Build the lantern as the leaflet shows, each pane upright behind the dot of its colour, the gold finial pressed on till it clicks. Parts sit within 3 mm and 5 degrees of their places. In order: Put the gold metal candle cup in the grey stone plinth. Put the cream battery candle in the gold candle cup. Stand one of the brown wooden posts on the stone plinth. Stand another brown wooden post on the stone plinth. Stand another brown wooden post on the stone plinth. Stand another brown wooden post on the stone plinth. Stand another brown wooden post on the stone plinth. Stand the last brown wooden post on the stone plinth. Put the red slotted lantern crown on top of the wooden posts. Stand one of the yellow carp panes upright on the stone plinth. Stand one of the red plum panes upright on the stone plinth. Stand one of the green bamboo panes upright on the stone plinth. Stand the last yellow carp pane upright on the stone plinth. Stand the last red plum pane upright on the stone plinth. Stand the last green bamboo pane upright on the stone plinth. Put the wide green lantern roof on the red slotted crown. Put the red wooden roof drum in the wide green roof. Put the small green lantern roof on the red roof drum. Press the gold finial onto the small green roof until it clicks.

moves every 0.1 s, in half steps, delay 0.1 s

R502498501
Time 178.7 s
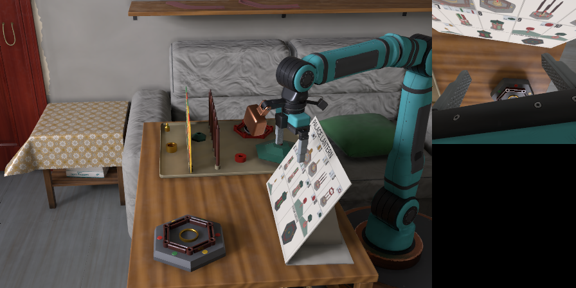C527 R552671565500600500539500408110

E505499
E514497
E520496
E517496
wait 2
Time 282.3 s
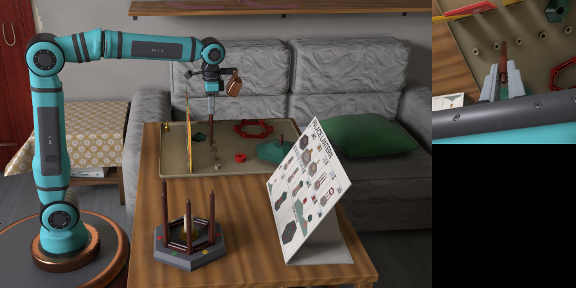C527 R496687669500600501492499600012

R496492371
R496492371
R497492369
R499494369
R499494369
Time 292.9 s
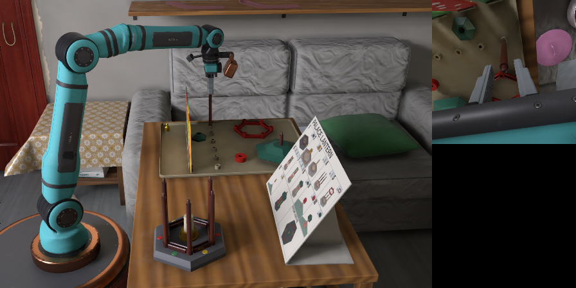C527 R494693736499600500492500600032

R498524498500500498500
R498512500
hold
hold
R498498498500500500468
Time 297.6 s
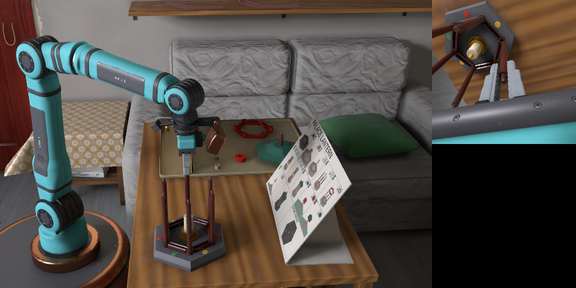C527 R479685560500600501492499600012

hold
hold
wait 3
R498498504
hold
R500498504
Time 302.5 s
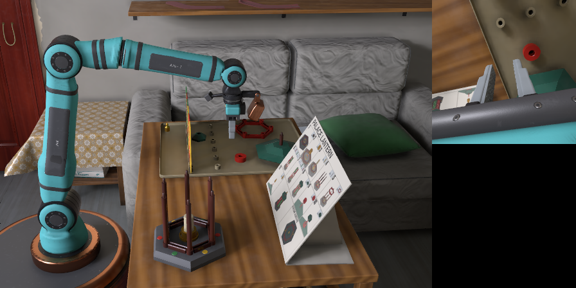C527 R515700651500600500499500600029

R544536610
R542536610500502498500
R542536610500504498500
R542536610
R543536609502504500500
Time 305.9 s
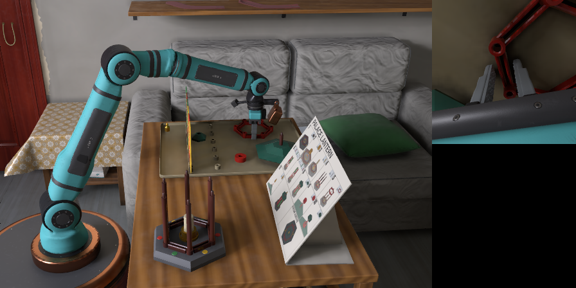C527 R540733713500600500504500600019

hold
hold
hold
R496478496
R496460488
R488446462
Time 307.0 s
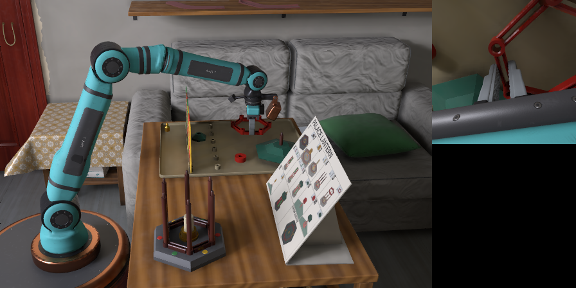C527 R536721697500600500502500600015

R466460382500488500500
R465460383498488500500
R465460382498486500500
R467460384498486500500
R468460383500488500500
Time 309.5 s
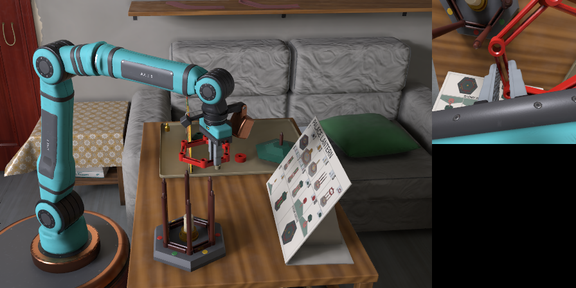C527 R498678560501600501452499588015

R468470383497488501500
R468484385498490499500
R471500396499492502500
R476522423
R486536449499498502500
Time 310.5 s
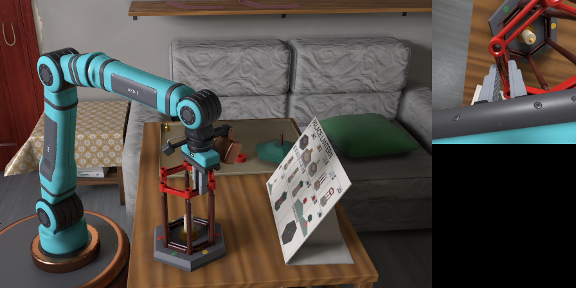C527 R489680526500600500444500583015

hold
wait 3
R498498506
hold
R498496506
hold
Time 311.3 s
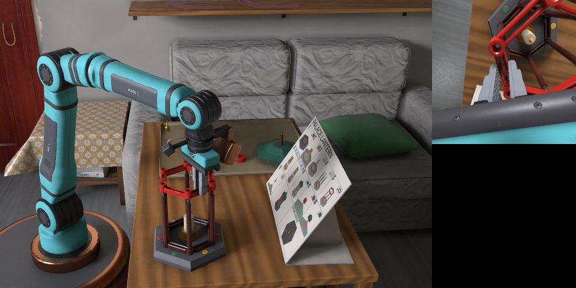C527 R489680527500600500444500583015

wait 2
R498502503
R498508503
R498516503500498500500
R499520502
R499520502
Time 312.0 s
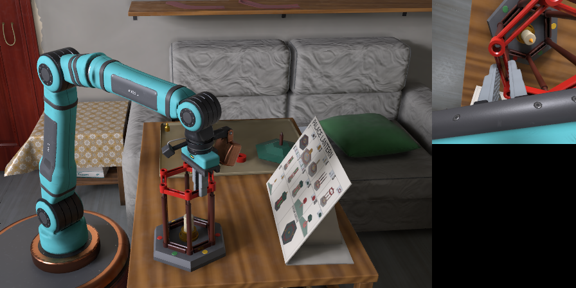C527 R489682527500600500443500582015

R499518502
hold
hold
hold
R498498503500500500513
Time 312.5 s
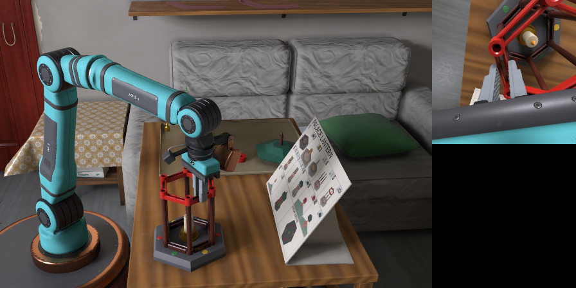C527 R489685527500600500443500582015

hold
hold
hold
R499484502
R499460502
R498444513
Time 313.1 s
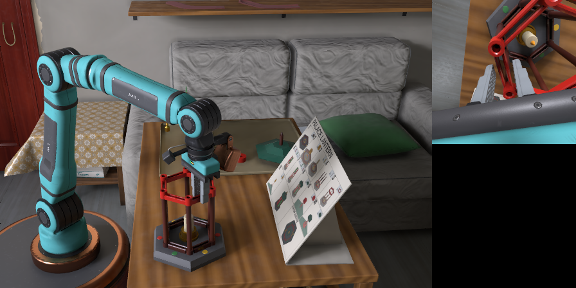C527 R489685527500600501443499582028

R496442531
R493454563500496500500
R488468594500488500500
R486482620500478500500
R486492629500468500500
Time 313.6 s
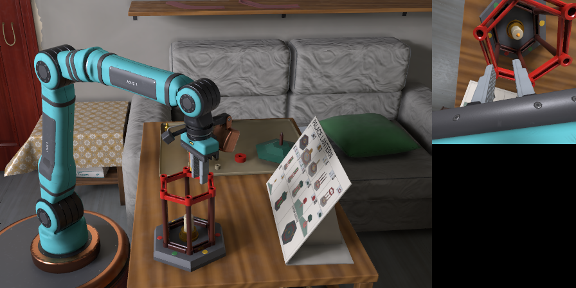C527 R488675537500600501441499580028

R485502631500464500492
R484506631501462499500
R485508633501464499500
R485506632502464499500
R486508632500462500500
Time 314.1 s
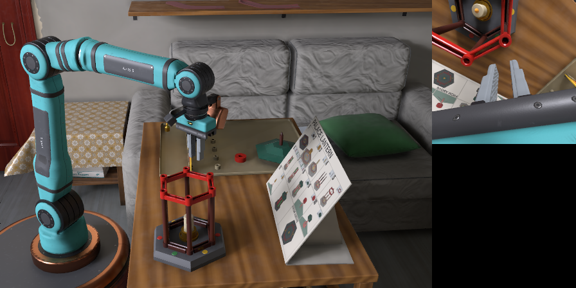C527 R485675567500600500421500561020

R486508631502462499500
R485508630503462501500
R485506629503462501500
R485508631502462499500
R486508631502464499500
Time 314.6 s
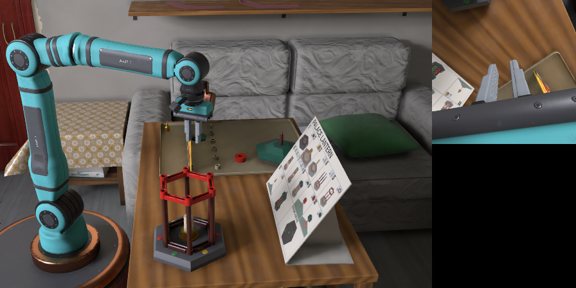C527 R482677597500600500406500534020

R485508632502464499500
R486508631502462500500
R486510628502462500500
R486512624502464500500
R487514611502472500500
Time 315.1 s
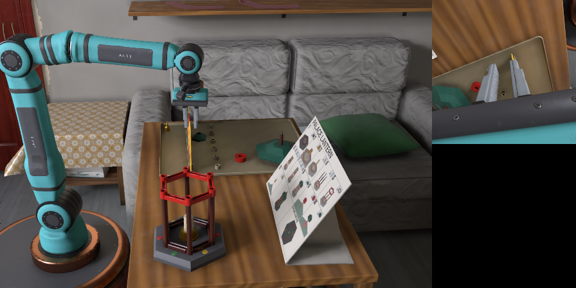C527 R479680627500600499400500505020

R489516592502484500500
R493518564
R497516538502498500500
R499510518
hold
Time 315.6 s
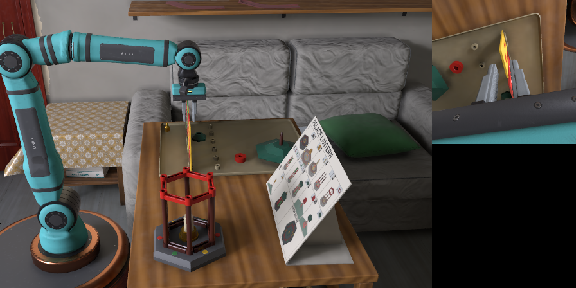C527 R477684647500600500400500492020

hold
hold
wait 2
R498500498
R498500496
hold
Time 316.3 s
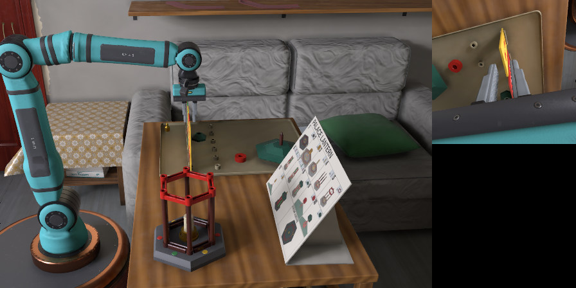C527 R477684647500600500400500492020

hold
hold
R498512500
R498524500
R498528500
R496520500
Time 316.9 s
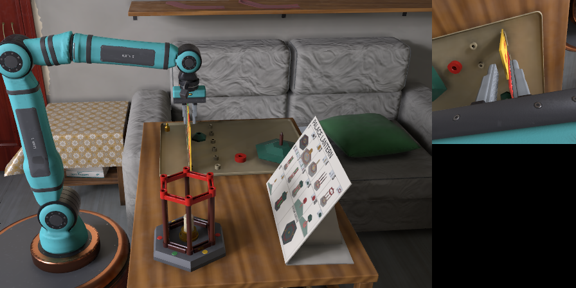C527 R477687647500600500400500492020

hold
R498502500
hold
R498498500500500500480
hold
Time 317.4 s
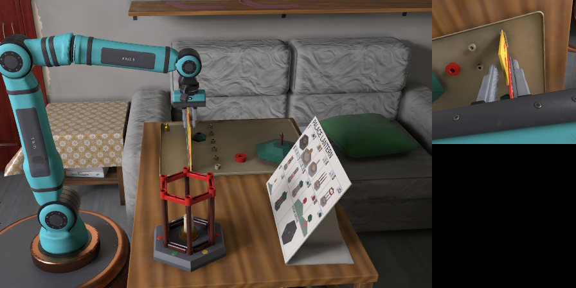C527 R477690647500600500400500492020

hold
hold
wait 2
R498474500
R500452498
R503438488
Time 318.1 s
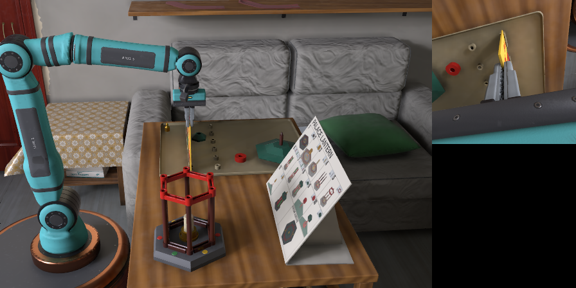C527 R477687647500600500400500492003

R508440473
R521440446500508500500
R531440422500516500500
R537440404500524500500
R538440397498526500500
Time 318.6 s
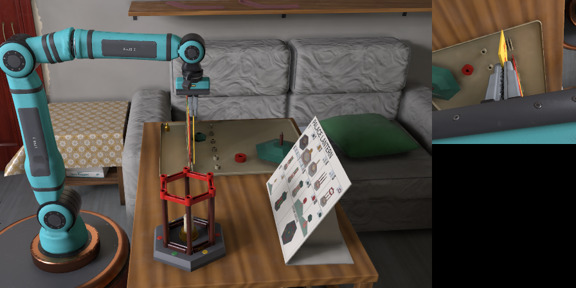C527 R482674636500600501400500498003

R538442394498530500500
R535442392498530500500
R532442391498530500500
R529442391498530500500
R526442391498530500500
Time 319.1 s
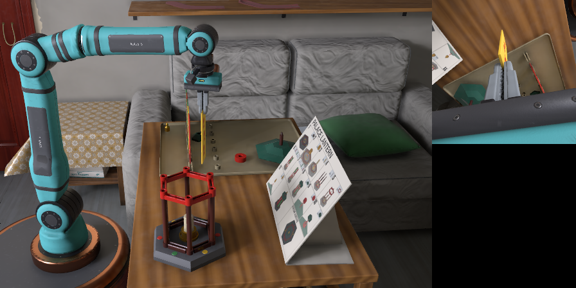C527 R490660611500600501402500521003

R521442390498530499500
R517440389498530499500
R512440388498530501500
R511442388498530501500
R505442387498530501500
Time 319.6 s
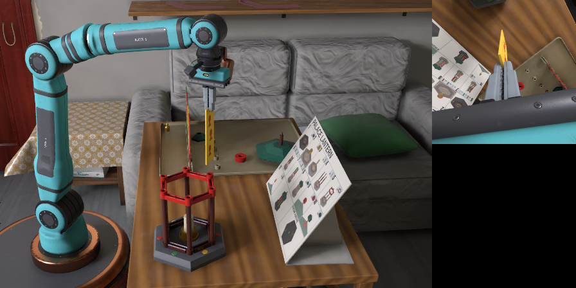C527 R495647586500600501410500544003

R501442389497530499500
R497442388500530500500
R494442389500528500500
R491442388498528501500
R485442389497530500500
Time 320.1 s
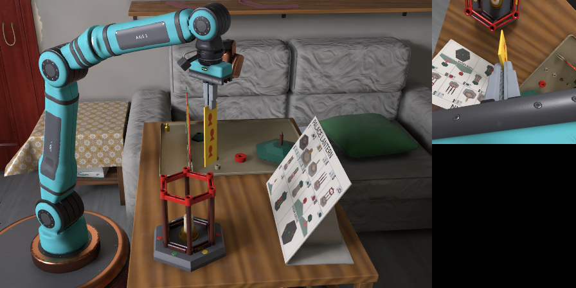C527 R496634559500600501423499564003

R483446390497530500500
R481456391499530501500
R481472394499526501500
R484504410499520502500
R486530431500512500500
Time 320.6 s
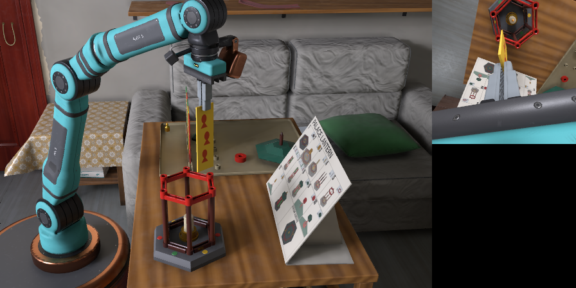C527 R492624533500600501440500580003

R490550460
R492552480498502499500
R496540495
R498524499
R499510502
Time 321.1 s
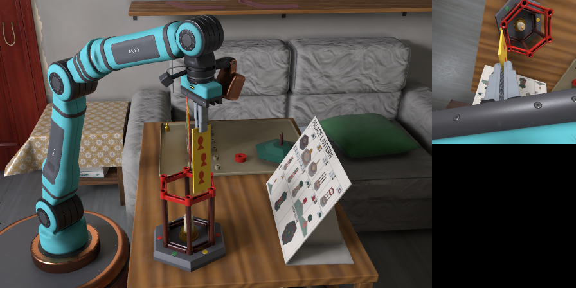C527 R490635525500600500443500582003

hold
hold
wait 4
R498496506
hold
hold
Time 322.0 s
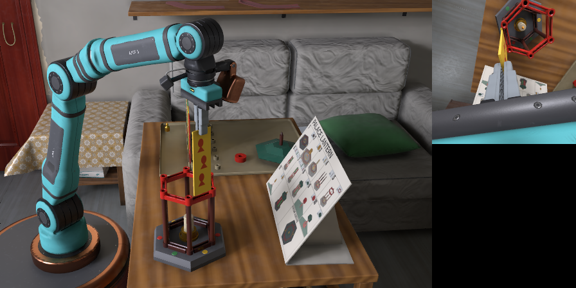C527 R490636525501600500443500582003

hold
hold
R498504503
R497510505
R493510510
R490506515
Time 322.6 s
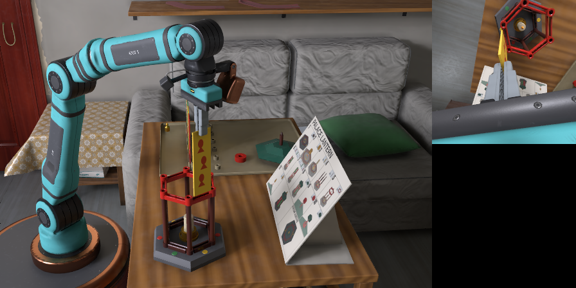C527 R490637525501600500443500582003

R491506513
R495512507
R499526502
R499544502
R498566503
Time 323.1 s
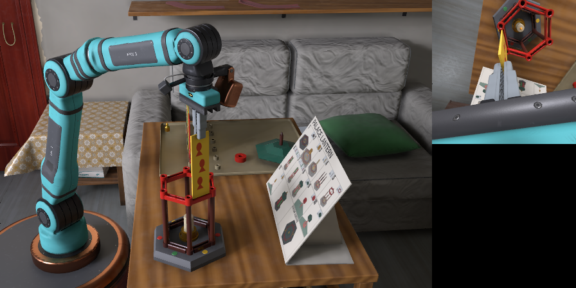C527 R489641527501600500443500582003

R498588503
R498604503
R498610503
R498606503
R501598503
